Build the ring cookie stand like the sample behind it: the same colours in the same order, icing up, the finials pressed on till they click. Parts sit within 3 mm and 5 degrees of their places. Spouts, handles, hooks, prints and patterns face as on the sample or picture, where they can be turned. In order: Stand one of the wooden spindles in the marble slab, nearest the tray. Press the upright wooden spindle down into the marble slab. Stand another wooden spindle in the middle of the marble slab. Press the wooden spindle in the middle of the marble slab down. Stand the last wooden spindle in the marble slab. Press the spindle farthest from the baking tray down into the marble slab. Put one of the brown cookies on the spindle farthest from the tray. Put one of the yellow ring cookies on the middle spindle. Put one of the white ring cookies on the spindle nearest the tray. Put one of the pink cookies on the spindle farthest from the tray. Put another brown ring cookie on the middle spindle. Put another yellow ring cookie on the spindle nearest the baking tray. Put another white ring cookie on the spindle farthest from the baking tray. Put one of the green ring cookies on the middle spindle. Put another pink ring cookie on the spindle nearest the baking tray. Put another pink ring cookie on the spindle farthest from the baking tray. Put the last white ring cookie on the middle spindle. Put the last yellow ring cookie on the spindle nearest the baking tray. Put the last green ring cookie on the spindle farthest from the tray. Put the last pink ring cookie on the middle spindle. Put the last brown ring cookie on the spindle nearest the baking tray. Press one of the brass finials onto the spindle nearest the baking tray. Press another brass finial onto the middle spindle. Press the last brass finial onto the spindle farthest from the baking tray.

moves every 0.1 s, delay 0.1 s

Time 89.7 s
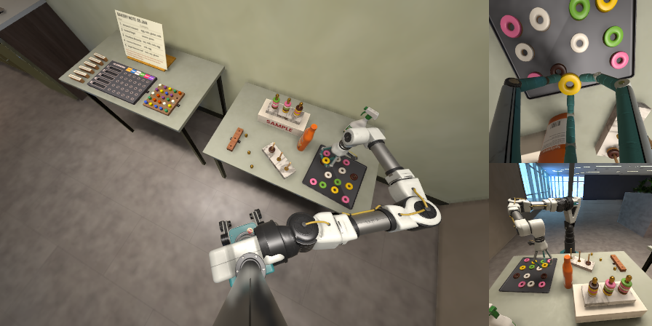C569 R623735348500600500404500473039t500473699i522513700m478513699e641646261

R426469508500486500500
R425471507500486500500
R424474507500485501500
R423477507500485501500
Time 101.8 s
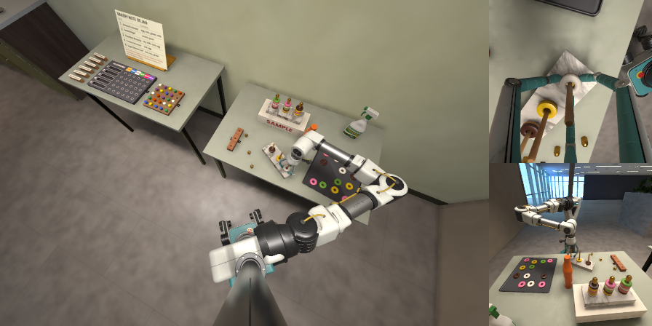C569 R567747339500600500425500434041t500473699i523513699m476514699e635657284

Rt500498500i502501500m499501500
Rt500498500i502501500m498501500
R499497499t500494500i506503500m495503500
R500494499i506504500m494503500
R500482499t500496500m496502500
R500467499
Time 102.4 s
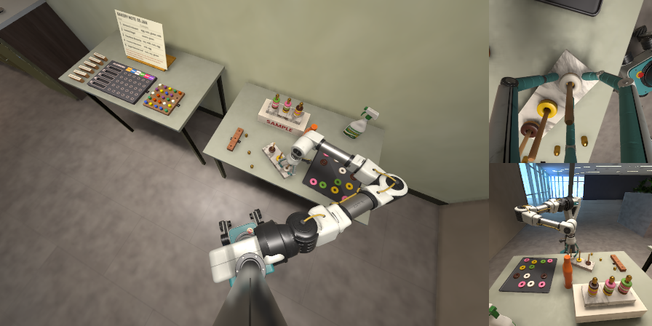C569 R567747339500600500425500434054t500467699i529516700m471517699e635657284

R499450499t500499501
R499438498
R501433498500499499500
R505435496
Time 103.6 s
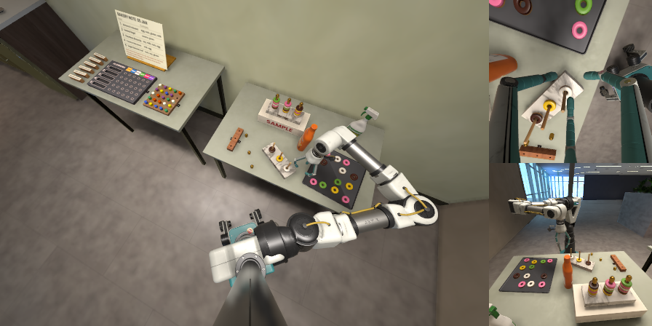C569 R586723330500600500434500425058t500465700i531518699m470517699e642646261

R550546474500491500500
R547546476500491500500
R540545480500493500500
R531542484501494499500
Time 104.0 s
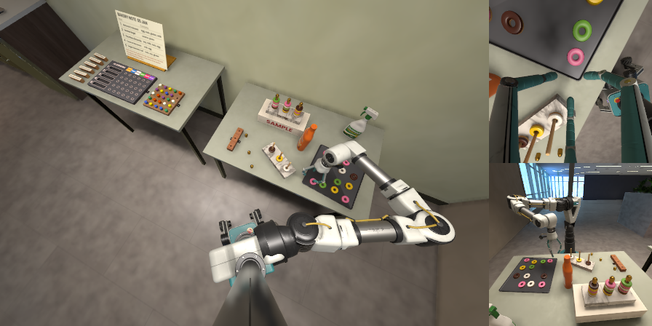C569 R601738323500600499441499419058t500465700i531518699m470517699e643641248

R519536489e500501496
R510528494
R503518497
hold
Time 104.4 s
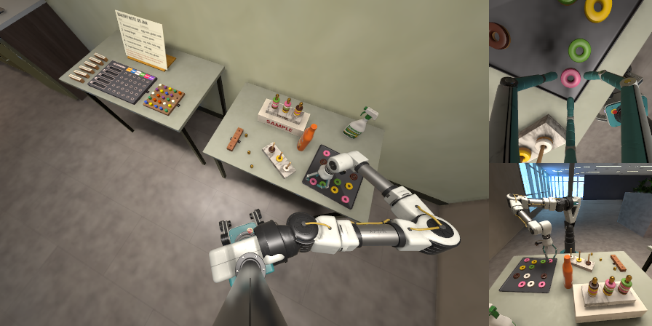C568 R609750319500600500445500416058t500465700i531518699m470517699e642640245

R499503499500500500500
hold
hold
hold
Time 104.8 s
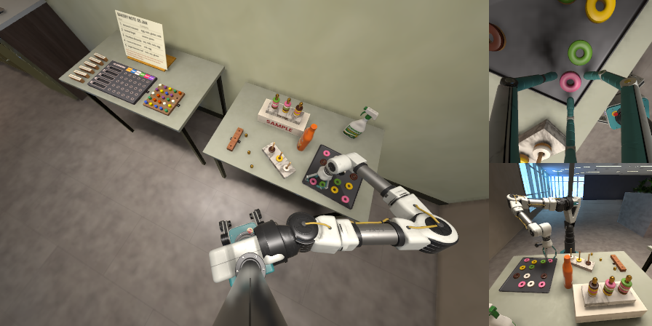C569 R609752319500600500445500416058t500465700i531518699m470517699e642641245

R499504499t500506500i496497500m504498500
R499508498
R499510498t500506500i496497500m504498500
R499508499t500506500i495498500m504498500
R499504499t500506500i495498500m504498500
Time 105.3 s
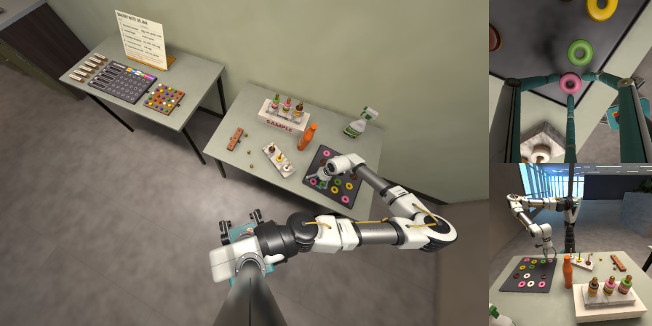C569 R609755319500600500445500416046t500472700i526515700m474515699e642641246

Rt500506500i496498500m504498500
Rt500502499m502498499
R499497499t500506498i493495498m508495498
R498485500t500508497i489493496m511493496
R495470503m511494497
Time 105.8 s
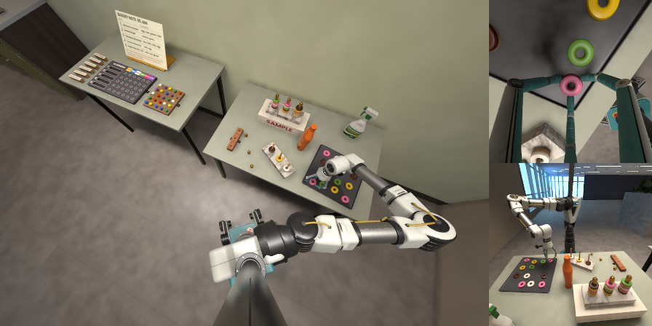C568 R609756319500600500445500416040t500476699i523514700m476514699e642641247

R487456510500501500500i490495497e500500497
R477448517500502500500e501504505
R467447526500503500500m511493497
R459448532500503500500
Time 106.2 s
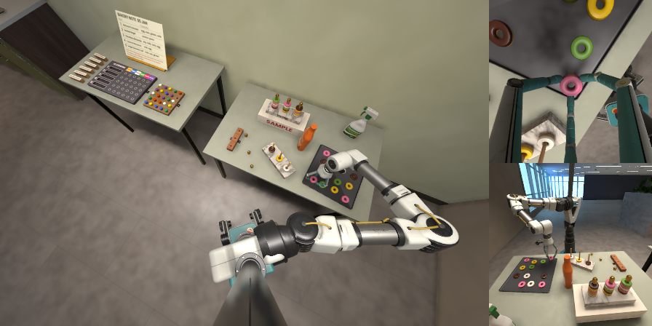C568 R607745321500600500445500417039t500476699i523513699m476514699e642641246

R455450535500503500500
R453451537500503500500
R452453538500504500500
R450457539500504500500
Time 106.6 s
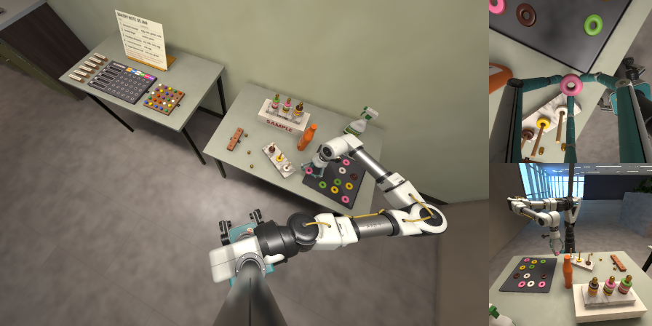C569 R594730332500600500442500419039t500476699i523513699m476514699e642645258

R448466541500504500500
R445475543500504500500
R443484545500504500500
R441491546500505500500
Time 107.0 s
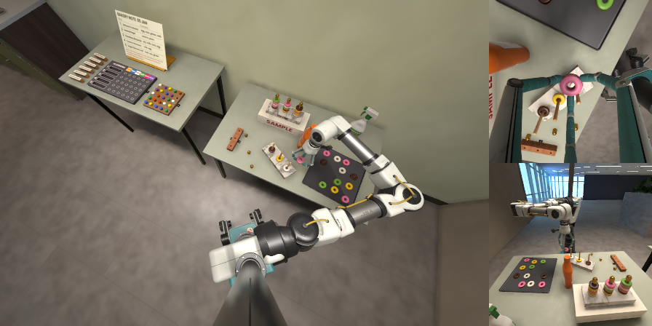C569 R581720342500600500439500421039t500476699i523513699m476514699e638651278

R440496547500505500500e461519570
R440498547501505500500
R442500546501504500500
R446501543501504500500
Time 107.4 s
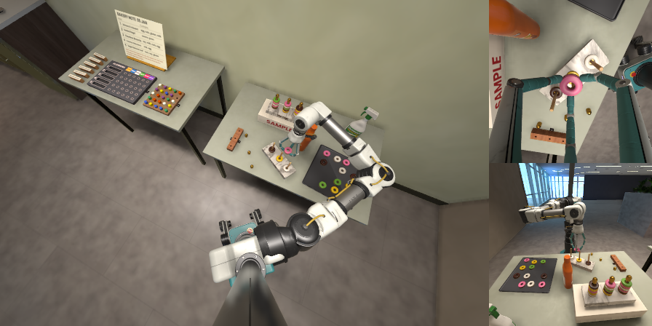C569 R562718358500600499435499424039t500476699i523513699m476514699e627658299

R457505534501503500500
R469507524i489496497m511494497
R482506513
R491503505501501500500
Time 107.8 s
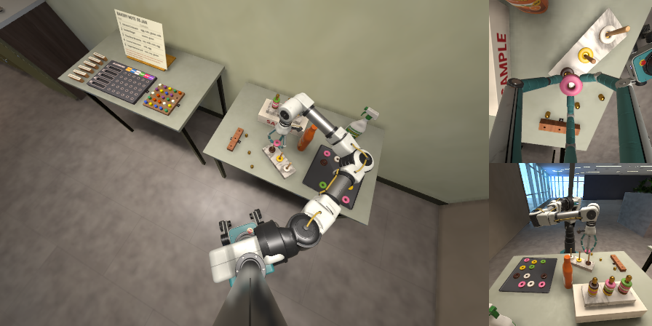C569 R548719370500600499432500427039t500476699i523513699m476514699e615661313

hold
hold
hold
R501500499
R502504500
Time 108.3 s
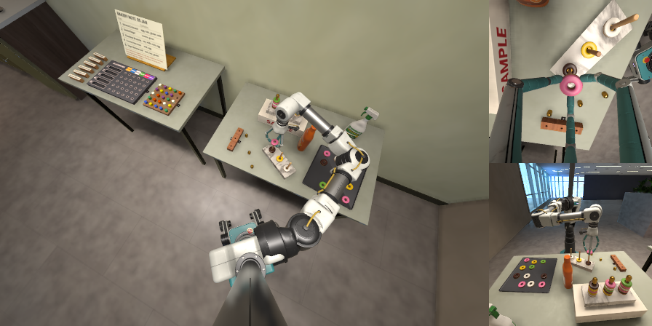C569 R546720372500600500431500427039t500477699i522514699m476514699e613661315

R502513500
R501524500
R500537500
R499545500
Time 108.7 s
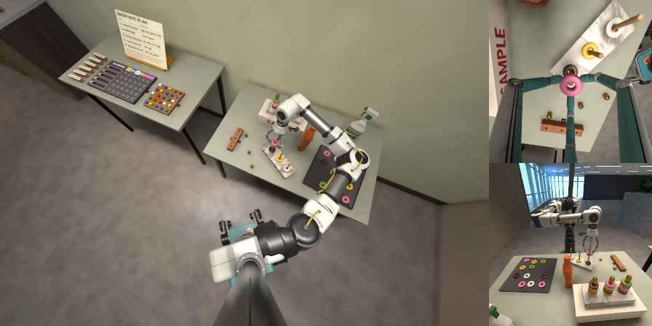C569 R547723372500600500431500427039t500477699i522514699m476514699e614662315

R499548500
R499544499
R499534499
R499523499
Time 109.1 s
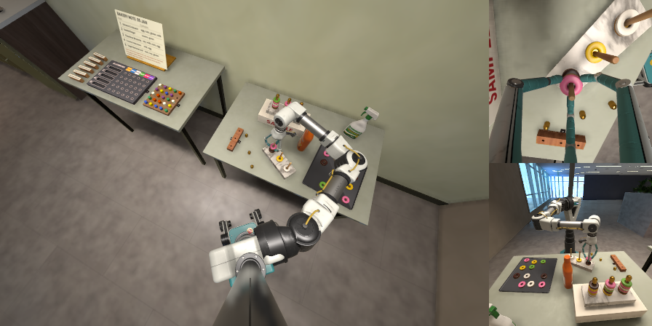C569 R547737372500600500431500427039t500477699i522514699m476514699e614667314

R499513499
hold
hold
hold
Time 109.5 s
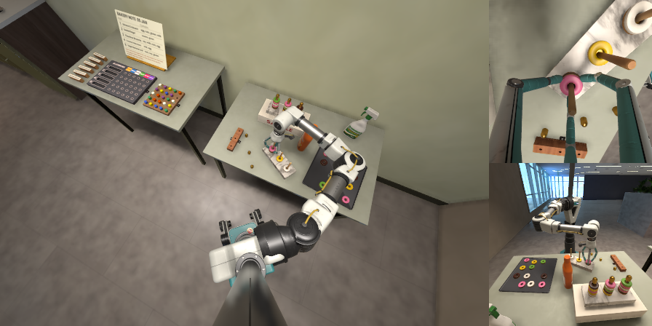C569 R546743372500600500431500427039t500477699i522514699m476514699e613669314

R500499499t500505499i492496498m509496498
R500498499t500502500i497499500m503499500
Rt500499500i501500500m499500500
Rt500499500i501501500m499500500
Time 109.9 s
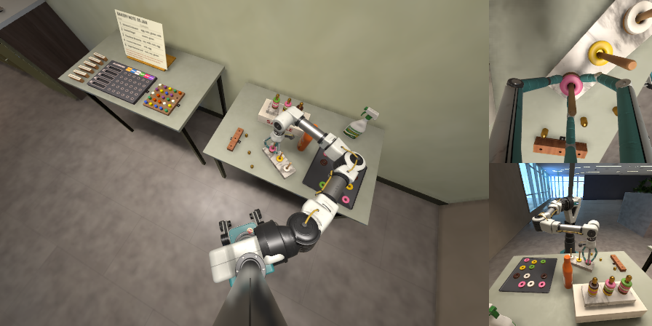C569 R547743372500600500431500427040t500476699i523514699m476514699e614669314

Rt500498500i501501500m499501500
Rt500498500i502501500m498501500
R499498499t500493500i505503500m495503500
R499494499t500491500i506503500m495503500
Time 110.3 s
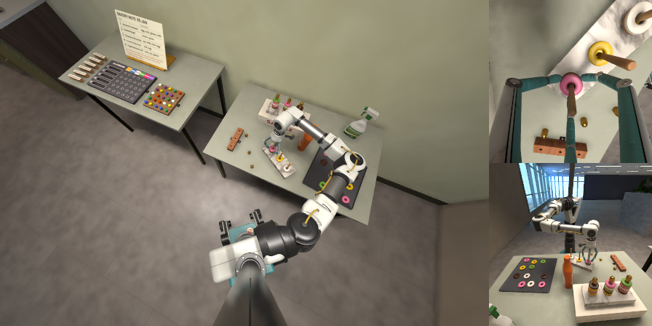C569 R547743372500600500431500427045t500473699i525515699m473516699e614669314

R499481499m497501500
R499466499m499500500
R499448499e501483502
R500436497e501478503
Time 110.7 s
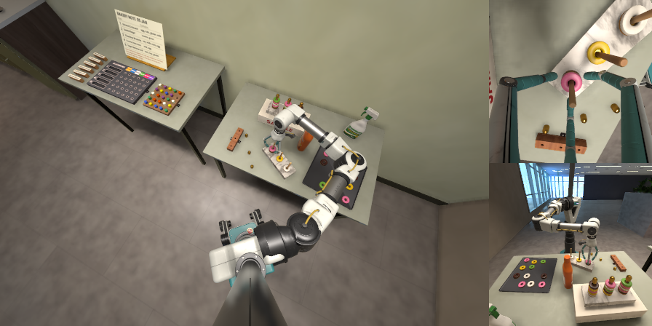C569 R547740372500600500431500427057t500465699i530518699m469518699e614668314

R505435494
R512441489
R526459481500502500500
R540476473500503500500
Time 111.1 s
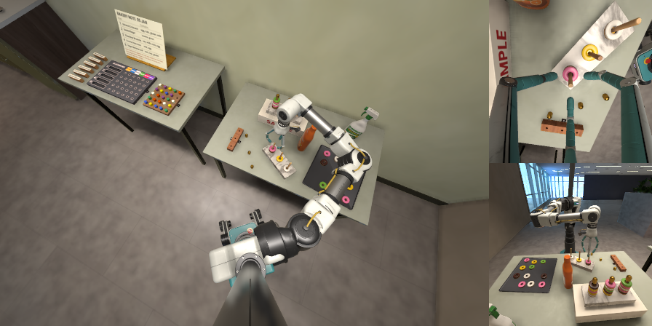C569 R549719371500600500431500427057t500465699i530518699m469518699e615661314

R552492467500504500500
R560501464499504500500
R565506465499504500500
R567509468499504500500
